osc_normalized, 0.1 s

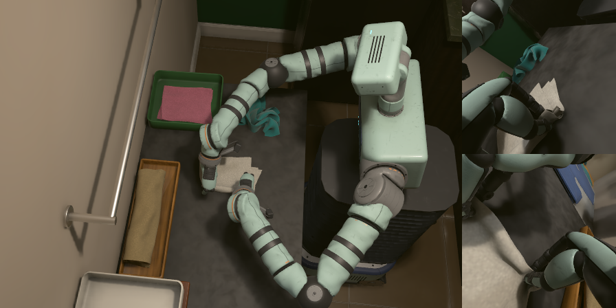R 552 166 22, 14 -10 -98, 0 99 -10, 0, tips 13 29 105, 15 42 105, 2 39 105. L 435 157 22, 5 -17 -98, 0 99 -17, 0, tips 12 -29 105, 15 -42 105, 3 -41 105. Base. Camera 444 799 1471, 3 -46 -89, -100 -9 2

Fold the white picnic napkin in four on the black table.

[0.000, 0.005, 0.004, 0.000, 0.000, 0.000, 0.65, -0.002, -0.054, 0.007, 0.001, 0.062, 0.004, 0.000, 0.035, 0.000, 0.000, 0.002, 0.004, 0.000, 0.000, 0.000, 0.58, -0.002, 0.052, 0.009, 0.004, -0.058, 0.010, 0.001, -0.044, 0.006, 0.000, 0.000, 0.000]
